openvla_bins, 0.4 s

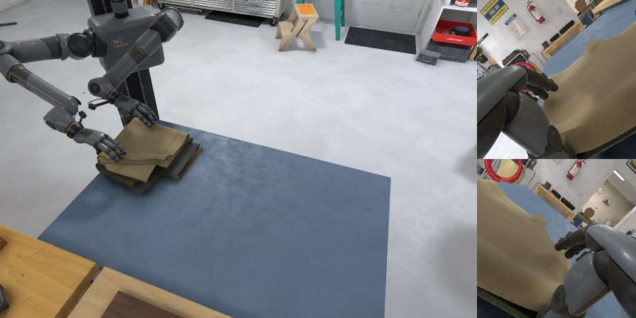R -481 -15 1205, 38 75 53, 85 -6 -53, 96, tips 16 -16 121, 29 106 123, 6 107 125, -18 107 121. L -411 -144 1337, 39 76 52, -84 6 54, 96, tips 17 13 122, 29 -106 123, 6 -107 125, -18 -107 121. Base. Camera 1701, 0 -72 -70

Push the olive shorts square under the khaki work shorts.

135 130 126 128 128 128 255 128 130 128 128 128 128 128 128 128 128 128 128 136 130 127 128 128 128 255 128 128 128 128 128 128 128 128 128 128 128 128 128 128 128
